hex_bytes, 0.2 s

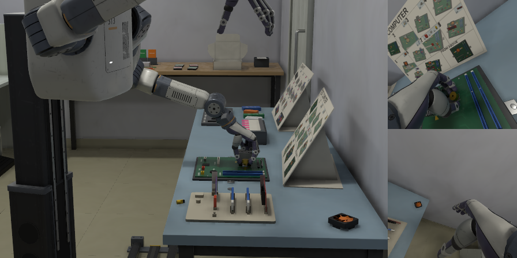R 121 94 1453, 0 100 0, 96 0 -29, 96, tips 15 -12 123, 21 106 124, 4 106 125, -13 107 122, -28 104 102. L 177 584 2029, 0 100 -1, -99 -1 -11, 23, tips 15 -28 124, 24 -66 126, 6 -66 125, -10 -40 66, -21 -39 60. Base. Camera 1431, 0 23 97, 100 0 0

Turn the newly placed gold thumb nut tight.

8008008008008008000008008008008008008008008008008008008008008008007F37FF7F381E7FC58FC10800800800800800800800800800800800800800800800800800800
